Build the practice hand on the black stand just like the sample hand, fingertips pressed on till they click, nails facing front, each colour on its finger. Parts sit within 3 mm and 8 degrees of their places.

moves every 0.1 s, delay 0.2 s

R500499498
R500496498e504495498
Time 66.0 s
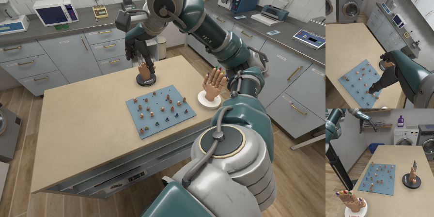C553 R479566349499600501426499568096t515488623i521606624m504606625r487607622l472604602e565564336

R499489498e503489499
R499481498e501483500
R499475498e498482501
R500474498e500479500
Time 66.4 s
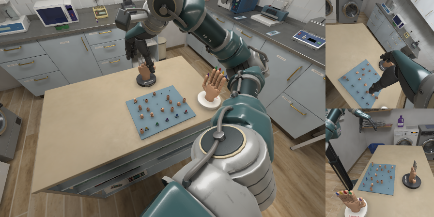C553 R479565349499600500426499568096t515488623i521606624m504606625r487607622l472604602e565565336

R499477498e503478498
R500485498e509477495
Re510485495
hold
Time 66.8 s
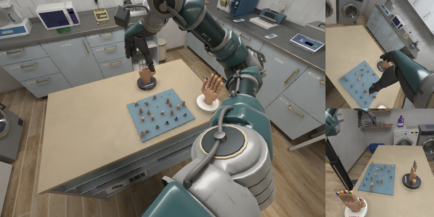C553 R479565349499600500426499568096t515488623i521606624m504606625r487607622l472604602e565565337

hold
hold
hold
hold
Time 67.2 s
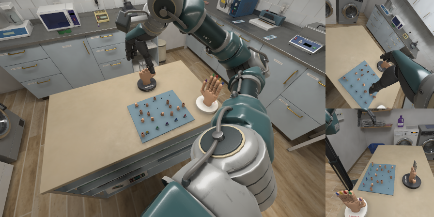C553 R479566349499600500426499568096t515488623i521606624m504606625r487607622l472604602e566564336

R499499497
R497500495498500501500
R494503492495500502500
R491505489492500504500e504500498
R488507485488501506500e505499497
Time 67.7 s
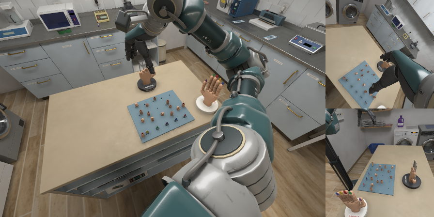C553 R478566348498600499426500568096t515488623i521606624m504606625r487607622l472604602e565565337

R485507480484502507500e504500498
R482508475480502508500e503501498
R480508472476503508500e504501498
R479506469472505508500e504501498
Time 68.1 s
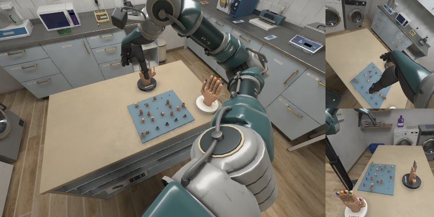C553 R474569343492598484427505568096t515488623i521606624m504606625r487607622l472604602e565565336

R479503466468507509500e504503497
R478500464464509508500e503505498
R478496464459510507500e502505498
R477491466454512505500e503504498
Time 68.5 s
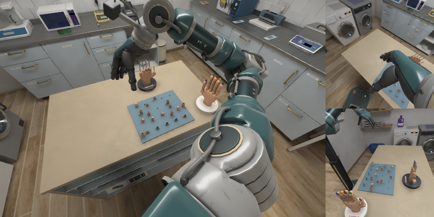C553 R465571329479584450429523567096t515488623i521606624m504606625r487607622l472604602e565567336

R478487470449515503500e505504496
R478482477445517500500e505506496
R478479485442518497500e503506497
R477478495438519494500e503506497
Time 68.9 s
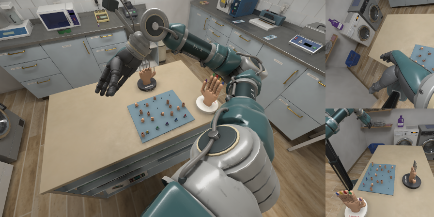C553 R455566314461530413438562549096t515488623i521606624m504606625r487607622l472604602e566570335

R476481508434520491500e503505497
R477487520431521488500
R478496532428520485500
R479507541425520482500e503508496
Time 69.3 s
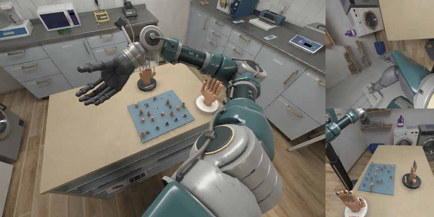C553 R446556313441469425451587502096t515488623i521606624m504606625r487607622l472604602e566572335

R480521549422520480500e502507497
R482537552420521479500e502507497
R486550550420522480500e500509497
R489559543423522481500
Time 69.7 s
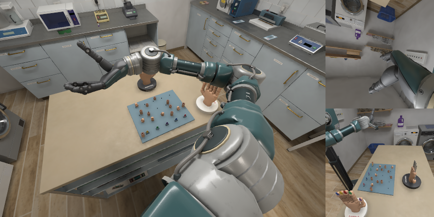C553 R436556332417444498461560430096t515488623i521606624m504606625r487607622l472604602e566575334

R492563534427522483500
R493563524432523484500
R494558514438524486500
R495550504444524487500e484508505
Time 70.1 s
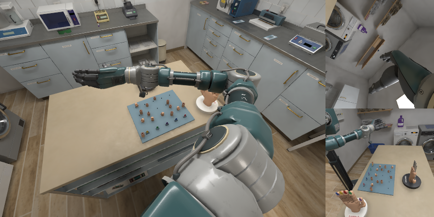C553 R431585355420513559440475424096t515488623i521606624m504606625r487607622l472604602e564579333

R495543497451524488500e481503508
R496534494458525490500e480500509
R497529490462525490500e479500509
R499524489467525491500e479498509
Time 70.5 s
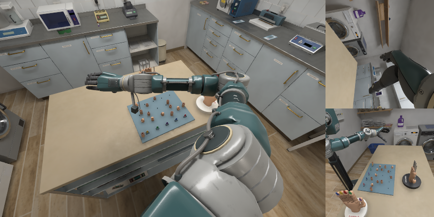C553 R429605357443564551418450472096t515488623i521606624m504606625r487607622l472604602e559582335

R501520488471525491500e479497509
R503517488475526491500e479497508
R506514488478525492500e480495507
R507511489482525492500e482494507
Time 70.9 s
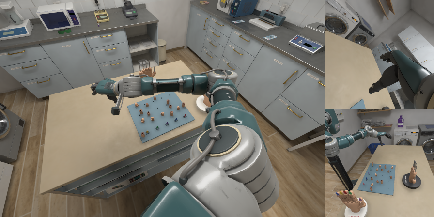C553 R430617353468590528411461525096t515488623i521606624m504606625r487607622l472604602e550582338

R509509491485524492500e483492507
R509506493488523493500e483493506
R511504495491522494500e487493505
R511502495493520494500e487494504
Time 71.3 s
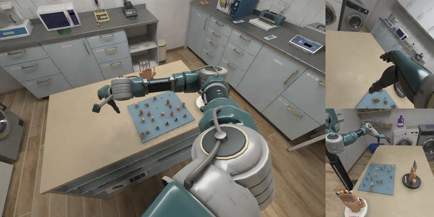C553 R434624348487599508426485565096t515488623i521606624m504606625r487607622l472604602e541579342

R510500496495518495500e489493504
R509500496497516495500e489495503
R508499497499514496500e491495503
R508498497499512497500e493496502
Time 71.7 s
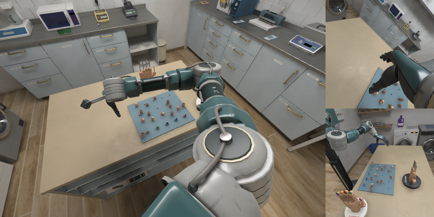C553 R438625347494600501444496582096t515488623i521606624m504606625r487607622l472604602e537577343

R506498498499509498500e496495502
R504498498500506498500
R502499498500504498500
R501500498500502499500
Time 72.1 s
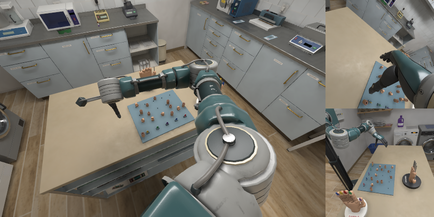C553 R441624346499600499460500591096t515488623i521606624m504606625r487607622l472604602e534575344

hold
hold
hold
hold
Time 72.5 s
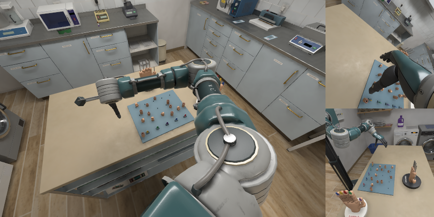C553 R442624346500600499462501592096t515488623i521606624m504606625r487607622l472604602e533575344

hold
R500499497
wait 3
B499499501
B497496504
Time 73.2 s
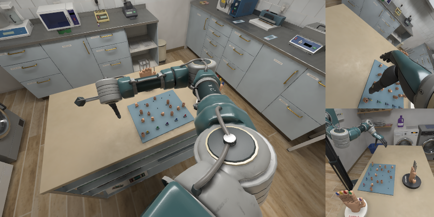C553 R442624346500600499462501592096t515488623i521606624m504606625r487607622l472604602e533575344

B493489510
B488482517
B483474524
B479468530
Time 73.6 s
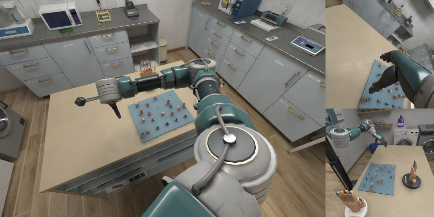C553 R442624346500600499462501592096t515488623i521606624m504606625r487607622l472604602e534575344

B476462536
B473457541
B471452545
B469449547
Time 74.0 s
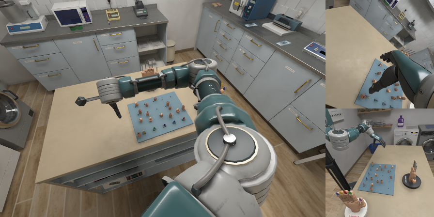C553 R442624346500600499462500592096t515488623i521606624m504606625r487607622l472604602e533575343

B467447549
B466446551
B466445552
R500499498 B467446551
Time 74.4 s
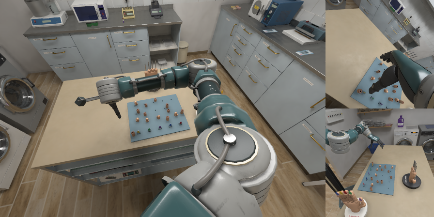C553 R442624346500600499462501592096t515488623i521606624m504606625r487607622l472604602e532575343

B468447549
B470450546
B472454543
B474459539
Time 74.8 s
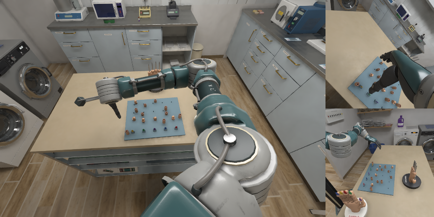C553 R442624346500600499462501592096t515488623i521606624m504606625r487607622l472604602e532575343

B477465534
B481471528
B485477522
B490484515
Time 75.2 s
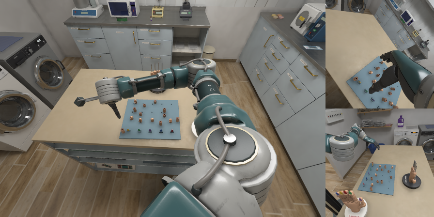C553 R441624346500600499462500592096t515488623i521606624m504606625r487607622l472604602e532575344

B494491508
hold
hold
hold
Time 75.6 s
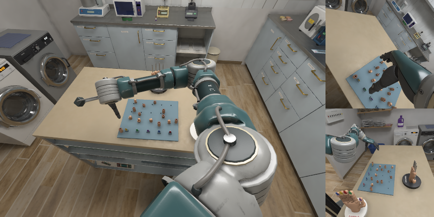C553 R441624345500600499462501592096t515488623i521606624m504606625r487607622l472604602e532575344

hold
hold
hold
Rr500499500
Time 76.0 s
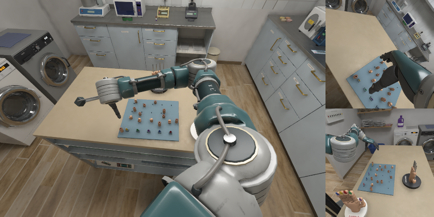C553 R442624346500600499462500592096t515488623i521606624m504606625r487607622l472604602e533575344

Ri501500500m501500500r500480501l501492504
Ri502500500m502500500r501448487l503463506
Ri502500500r502438457l507439486
Rr502461448l506448460
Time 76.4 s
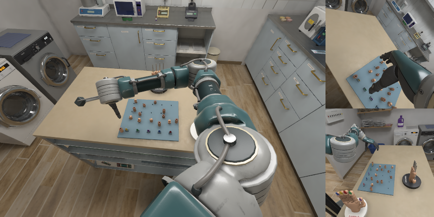C553 R442624346500600499462501592096t515488623i522605624m505606625r488580621l473590608e533575344

Rr502488463l504476457
Rr501499488l500497472
Rr500500498l500500492
R499500498t500502501i500494501m500497500r500500497l500501496
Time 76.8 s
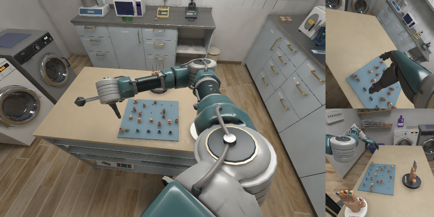C553 R442624346500600499462501592096t515488623i523606624m506606625r490540569l479538564e533575344

R499504497t500508501i500489501m500492500
R498511496t500511501i501486500m500488500
R496523493501502500500t500513501i501488500m500488500
R494534491502503501500t500512500i500488500m500488500
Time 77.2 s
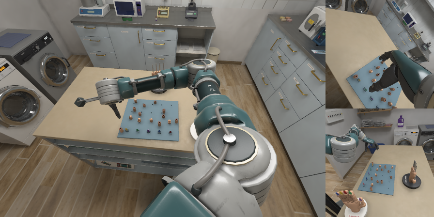C553 R442626345500600499462501592085t515496624i523594625m506598625r490540566l478539560e533576344

R492543489503504501500t500512500i500487500m500488500
R493546490503505501500t500511500i500488500m500488500e486523492
R494542491t500511500i500488500m501488500e488519493
R496534493502502500500t500510500i500490500m501488500e492515494
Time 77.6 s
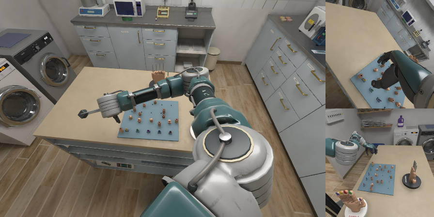C553 R439640342499600502466498594058t515509624i524579625m506584625r490540566l478539560e529582342

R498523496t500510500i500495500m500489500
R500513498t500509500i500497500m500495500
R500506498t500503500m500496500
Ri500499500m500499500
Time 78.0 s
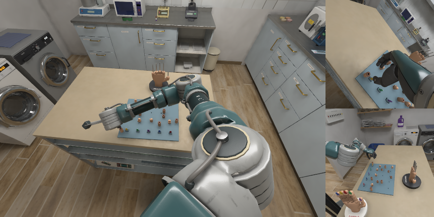C553 R438652341499600503469497595033t515522625i524569625m506570625r490540566l478539560e525589339

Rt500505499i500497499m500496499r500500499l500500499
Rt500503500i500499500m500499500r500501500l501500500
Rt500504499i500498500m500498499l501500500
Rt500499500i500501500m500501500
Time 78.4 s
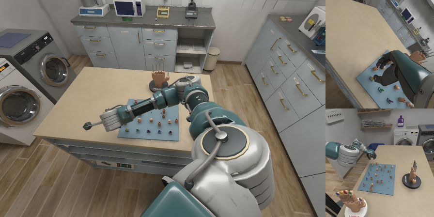C553 R437653341499600503469496595025t515526624i524566625m506566625r490540566l478539559e525590339

Ri500501500
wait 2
R501498505
R501497512500502500500
R501500519500504501500
R501505521500504501500
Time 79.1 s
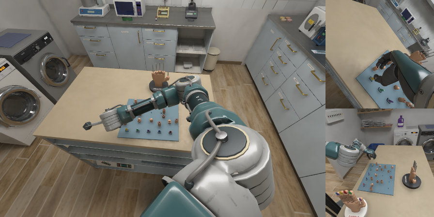C553 R438653342499600504469496595026t515526624i524567625m507567625r490541566l479539560e526589339

R501509516500503500500
R501509507
R500506500
hold
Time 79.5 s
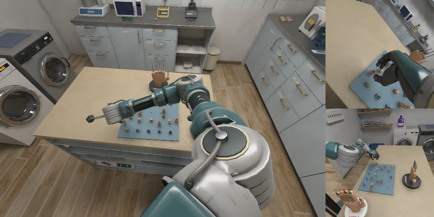C553 R438655349499600503473497596026t515526624i524567625m507567625r490541566l479539560e526589339

hold
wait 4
R501497499500499500500
R503494500500497500500
R505492501501493500500
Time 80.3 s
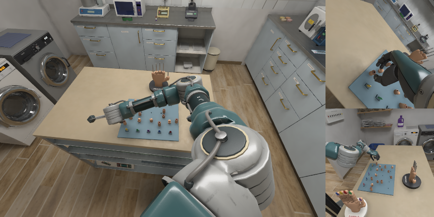C553 R438657350499600503474497596026t515526624i524567625m507567625r490541566l479539560e526590339

R507492502501490500500
R507497501500491500500
R506503501500494500500
R503507499e504497501
